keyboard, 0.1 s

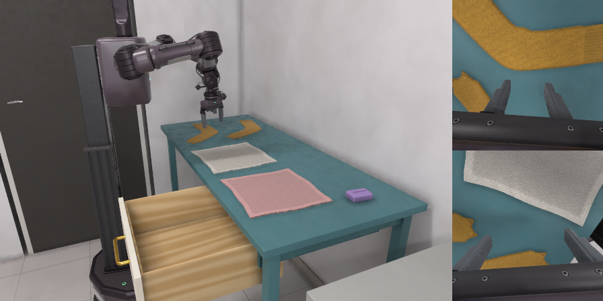R -76 434 1591, 4 100 4, -65 5 -75, 110. L -85 445 1893, 1 100 -5, -26 5 96, 50. Base. Camera 1383, -1 35 94, 100 3 0

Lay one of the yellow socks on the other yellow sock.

B 12 19 -0.4
